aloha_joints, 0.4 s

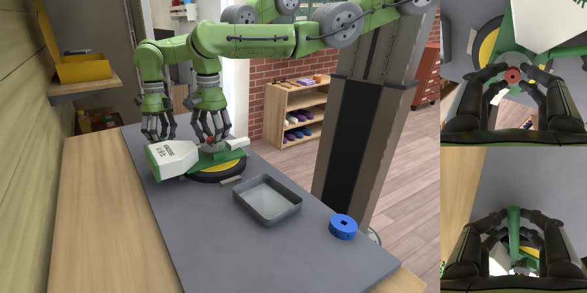R joints 8 37 20 25 163 94 -64, 662 -234 67, 9 18 -98, -90 -42 -16, 16, tips 18 -16 146, 18 16 146, -18 17 146, -18 -16 146. L joints -30 33 24 36 143 112 -79, 567 -86 104, 0 0 -100, 30 -95 0, 19, tips 18 18 147, 18 -17 146, -18 -18 147, -18 17 147. Torso joints 819. Base. Camera 893 444 411, -49 -73 -48, -82 57 -3
[-0.528, 0.577, 0.412, 0.622, 2.503, 1.960, -1.382, 0.15, 0.018, 0.018, 0.147, 0.018, -0.017, 0.146, -0.018, -0.018, 0.147, -0.018, 0.017, 0.147, 0.141, 0.654, 0.353, 0.432, 2.839, 1.645, -1.113, 0.13, 0.018, -0.016, 0.146, 0.018, 0.016, 0.146, -0.018, 0.017, 0.146, -0.018, -0.016, 0.146, 0.819, 0.000, 0.000, 0.000]

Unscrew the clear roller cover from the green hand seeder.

[-0.526, 0.551, 0.504, 0.527, 2.524, 1.919, -2.331, 0.15, 0.018, 0.018, 0.147, 0.018, -0.018, 0.146, -0.018, -0.018, 0.147, -0.018, 0.017, 0.147, 0.141, 0.649, 0.360, 0.435, 2.836, 1.650, -1.115, 0.01, 0.018, -0.007, 0.143, 0.018, 0.003, 0.141, -0.018, 0.005, 0.142, -0.018, -0.003, 0.141, 0.819, 0.000, 0.000, 0.000]
